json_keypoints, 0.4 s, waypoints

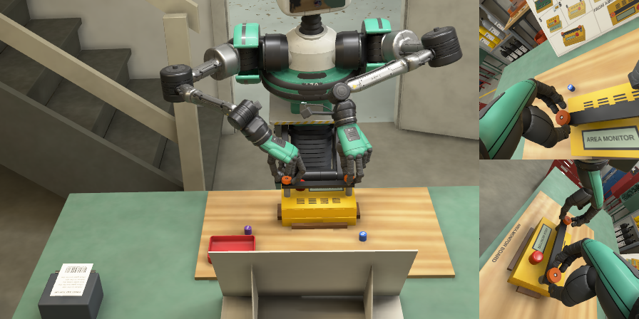R 539 -86 136, 1 0 -100, 12 99 0, 27, tips 14 27 124, 25 68 125, 6 68 125, -10 43 56, -22 41 51. L 536 84 136, 0 1 -100, -94 -35 0, 27, tips 14 -26 124, 25 -67 125, 6 -67 125, -10 -43 56, -22 -42 51. Base. Camera 2077 -64 1151, -85 -8 -53, -6 100 -6
{"right": {"points": [537.5, -86.3, 256.3, 535.9, -109.3, 136.2, 541.5, -63.0, 136.3], "thumb": [13.7, 26.5, 124.3], "index": [24.6, 68.2, 125.4], "middle": [6.5, 68.1, 125.0], "ring": [-10.1, 42.6, 56.2], "little": [-21.8, 41.4, 51.3]}, "left": {"points": [536.5, 82.6, 255.7, 514.4, 75.4, 135.7, 558.0, 91.7, 135.7], "thumb": [14.4, -25.5, 124.2], "index": [24.8, -67.0, 125.3], "middle": [5.8, -67.1, 124.8], "ring": [-10.5, -42.6, 56.3], "little": [-22.1, -41.6, 51.2]}, "base": [0.0, 0.0, 0.000]}

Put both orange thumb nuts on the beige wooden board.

{"right": {"points": [536.4, -86.9, 256.3, 518.1, -101.5, 136.0, 556.7, -70.1, 136.6], "thumb": [14.7, 23.7, 123.8], "index": [23.5, 69.3, 124.8], "middle": [6.4, 69.7, 124.3], "ring": [-10.1, 40.6, 62.2], "little": [-20.8, 39.4, 56.3]}, "left": {"points": [537.2, 84.9, 255.1, 513.9, 95.3, 135.2, 560.2, 75.0, 135.1], "thumb": [14.6, -23.0, 124.0], "index": [24.1, -69.0, 125.0], "middle": [5.8, -69.3, 124.7], "ring": [-9.4, -39.2, 64.4], "little": [-20.8, -38.2, 57.6]}, "base": [0.1, 0.1, 0.000]}
